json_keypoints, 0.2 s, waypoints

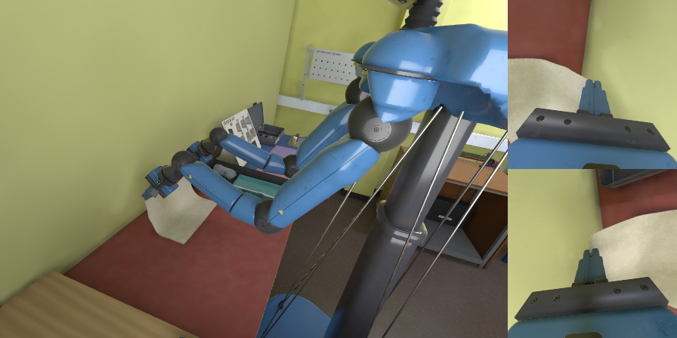R 704 -125 176, 64 -1 -76, -76 2 -64, 3. L 709 124 165, 65 -1 -76, 76 -1 65, 3. Base. Camera 183 761 704, 21 -87 -45, -94 -30 14
{"right": {"points": [626.6, -123.9, 267.5, 712.8, -125.4, 183.2, 695.0, -125.0, 168.3]}, "left": {"points": [630.8, 126.0, 256.1, 717.3, 124.3, 172.1, 699.8, 124.6, 157.2]}, "base": [0.0, 0.0, 0.000]}

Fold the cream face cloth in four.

{"right": {"points": [627.2, -123.8, 267.0, 712.0, -125.3, 181.5, 696.7, -125.0, 168.6]}, "left": {"points": [631.4, 125.8, 255.6, 716.5, 124.2, 170.4, 701.3, 124.5, 157.5]}, "base": [-0.2, 0.0, 0.000]}
